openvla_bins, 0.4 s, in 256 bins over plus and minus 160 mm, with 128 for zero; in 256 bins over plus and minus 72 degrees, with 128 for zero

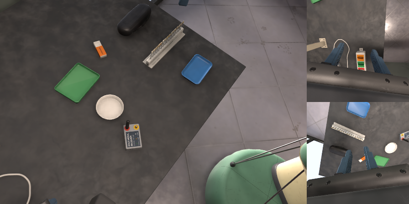R 73 -258 611, -14 42 89, -3 90 -43, 30. L -143 195 397, -18 15 97, 49 87 -4, 67. Camera 700, 14 -43 -89

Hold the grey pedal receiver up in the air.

97 196 125 124 138 150 70 159 107 184 163 127 100 154
